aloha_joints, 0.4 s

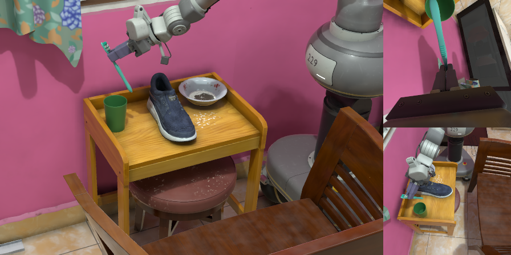R joints -6 69 -29 74 7 -12 28, 780 -193 759, 75 -38 -55, 45 89 1, 6. Torso joints 8. Camera 1359 1437 1641, -39 -74 -55, -90 44 5
[-0.108, 1.207, -0.509, 1.299, 0.121, -0.212, 0.489, 0.06, 0.008]

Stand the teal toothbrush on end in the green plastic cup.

[-0.092, 1.377, -0.614, 1.042, 0.232, -0.213, 0.495, 0.00, 0.008]
